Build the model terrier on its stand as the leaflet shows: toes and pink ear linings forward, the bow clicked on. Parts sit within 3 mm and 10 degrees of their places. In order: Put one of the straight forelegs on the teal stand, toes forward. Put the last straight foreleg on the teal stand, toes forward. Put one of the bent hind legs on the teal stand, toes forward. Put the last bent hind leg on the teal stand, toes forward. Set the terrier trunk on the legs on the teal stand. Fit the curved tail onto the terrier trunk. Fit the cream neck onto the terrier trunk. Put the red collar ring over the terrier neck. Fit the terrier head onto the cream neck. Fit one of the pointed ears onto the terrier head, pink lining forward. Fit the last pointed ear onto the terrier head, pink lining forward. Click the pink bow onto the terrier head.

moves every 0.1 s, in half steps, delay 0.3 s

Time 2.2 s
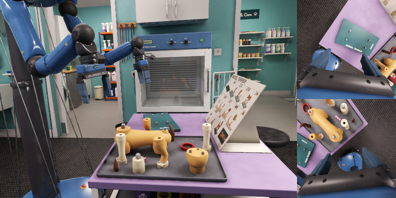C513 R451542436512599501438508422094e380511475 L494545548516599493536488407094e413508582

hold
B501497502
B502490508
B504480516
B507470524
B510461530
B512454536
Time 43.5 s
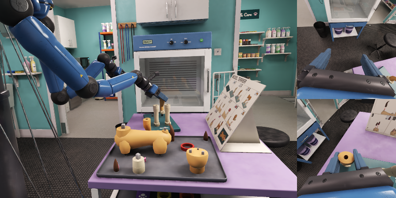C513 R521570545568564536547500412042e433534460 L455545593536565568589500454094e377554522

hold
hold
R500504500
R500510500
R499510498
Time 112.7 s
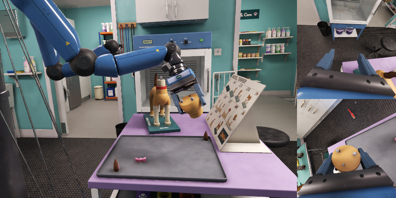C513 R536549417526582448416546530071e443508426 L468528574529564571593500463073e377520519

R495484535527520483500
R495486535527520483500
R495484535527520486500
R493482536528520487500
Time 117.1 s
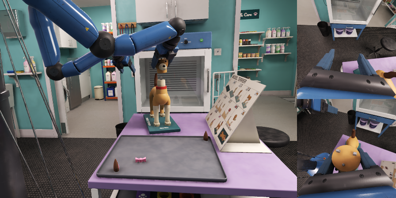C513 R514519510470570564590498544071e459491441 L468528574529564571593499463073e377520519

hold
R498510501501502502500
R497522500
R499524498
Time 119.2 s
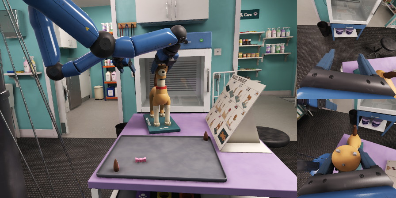C513 R513525510468569565590500544071e459492440 L468528574529564571593499463073e377520519

R500504500500500500500
hold
R500502500
hold
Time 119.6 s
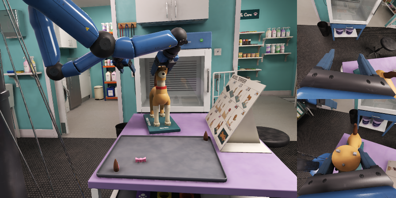C513 R513527510468569565590500544071e459492440 L468528574529564571593499463073e377520519

hold
hold
hold
R504478489
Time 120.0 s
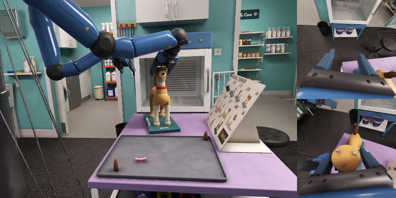C513 R513527510468569564590500545083e459492440 L468528574529564571593500463073e377520519

R510460477
R515450470
R513452469502500499500
R506462459502502490500
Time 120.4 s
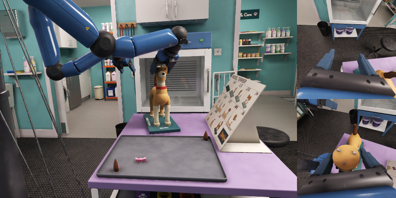C513 R514523508468569565590500544083e459492439 L468528574529564571593499463073e377520519

R496480447505506483500
R482504430505508478500
R471524416504508476500
R464536411501506476500
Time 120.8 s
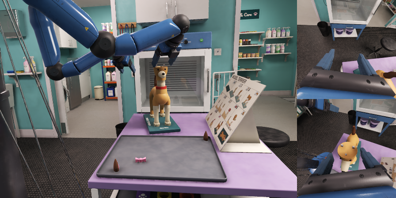C513 R516515499474570567590493542083e458495434 L468529574529564571593500463073e377520519

R464540411499506480500
R464544414497506484500
R464546414496506485460
R462548415494506489460
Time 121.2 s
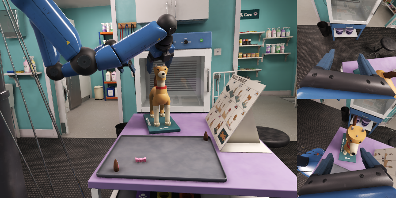C513 R508521480491572569590476537083e441509423 L467528574529564571593499463073e377520519

R461548416494506492460
R461550416493508495461
R462550415490510498500
R462552418492510499500
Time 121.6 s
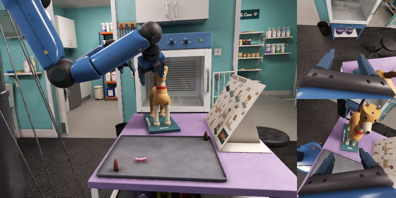C513 R500532461501575566589469533062e425516416 L468528574529564571593499463073e377520519

R460554419494510502500
R460554419494512505500
R460554419492514506500
R462556420493514508500
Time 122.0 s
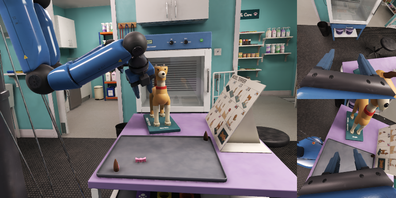C513 R491543442507578562591470528043e411519413 L468528574529564571593499463073e377520519

R460558422495514509500
R459560423496514511500
R460562425499514511500
R461566429500514513500
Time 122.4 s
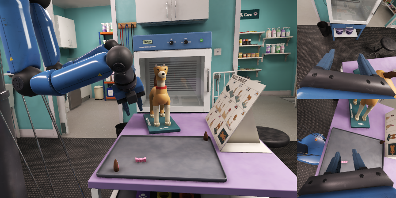C513 R484554427509581558595475520037e403520412 L468528574529564571593499463073e377520519

R460570435503514516500
R463572445506512521500
R469568458510510522500
R479552481509504518500
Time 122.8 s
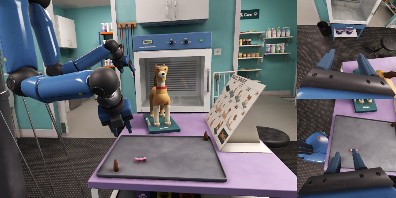C513 R475568410508581558598484510037e399520413 L468528574529564571593499463073e377520519

R489534496507500515500
R496516501
hold
hold
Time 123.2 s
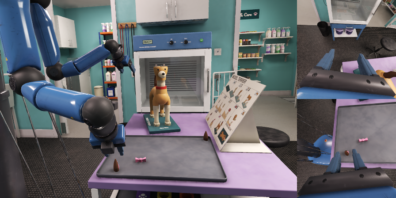C513 R469582403498577564600499503037e405520410 L468528574529564571593499463073e377520519

R500500500500500500500
R500500500
R501502502
R500522510
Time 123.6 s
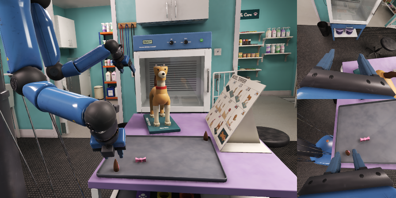C513 R468582404498577564600500504037e405520409 L468528574529564571593499463073e377520519

R498542520
R498548522
R499546521
R498538517
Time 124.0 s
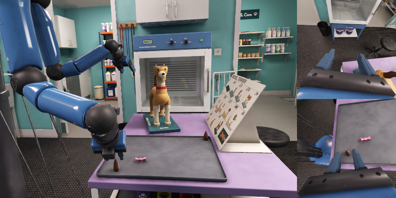C513 R468587406497577564600500504037e405520409 L468528574529564571593499463073e377520519

R499526511
R499514506
hold
hold
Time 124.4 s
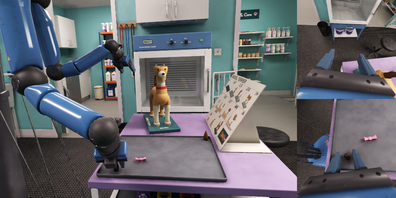C513 R468595409497577564600500504037e406520409 L468528574529564571593499463073e377520519

R500498500500502500462
hold
R499500498500500500500
hold
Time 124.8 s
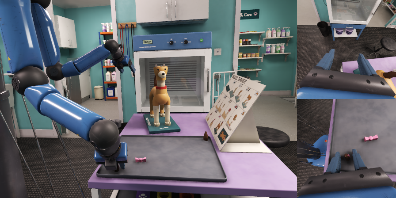C513 R468596410498577564600500503037e406520409 L468528574529564571593499463073e377520519

R500500500
hold
hold
hold
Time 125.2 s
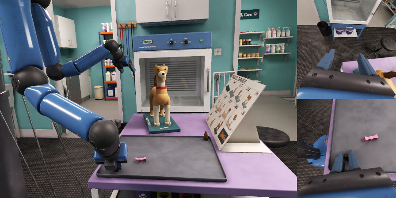C513 R468596410498577564600500503017e406520409 L468528574529564571593499463073e377520519

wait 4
R504478502499500498500
R510454502497498493500
R529446510493498482500
R547448516493498472500
R556454519494502467500
R558458520497508464500
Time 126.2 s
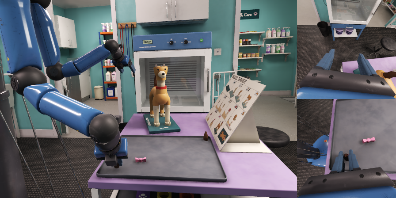C513 R469592410499578563600498504017e404520411 L468528574529564571593500463073e377520519

R556462519500512464500
R551466515502516465500
R547466516505518468500
R545466518506520469500
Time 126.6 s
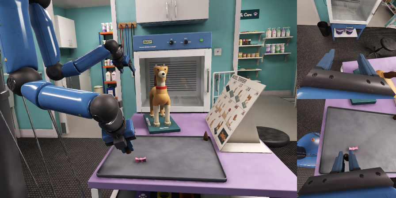C513 R481581414519579559597475503017e399520414 L468528574529564571593499463073e377520519

R549464520508520468500
R548462521511520468500
R550460521512522470500
R550458524513522472500
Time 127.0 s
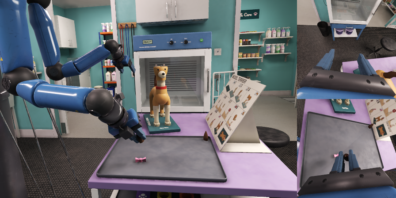C513 R492574418545569556587452490017e393520416 L468528574529564571593499463073e377520519

R550456524514522473500
R550454527514522473500
R549452530516522475500
R549450532520522477500
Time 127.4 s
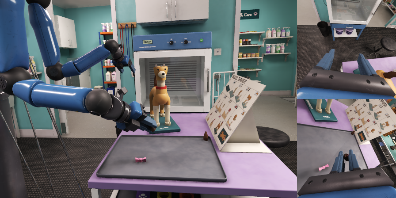C513 R504564423570549552569434470017e388520417 L468528574529564571593499463073e377520519

R550448537521522478500
R549446538521522478500
R545446540523522481500
R544446545524522486500
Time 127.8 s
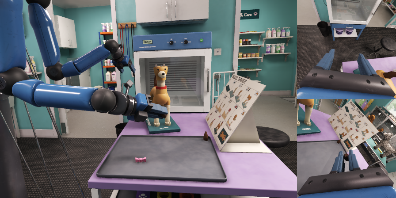C513 R515553430585529543549429450017e388520415 L468528574529564571593499463073e377520519

R539446548526524487500
R535444549528524490500
R530446550529522495500
R526448551529522497500
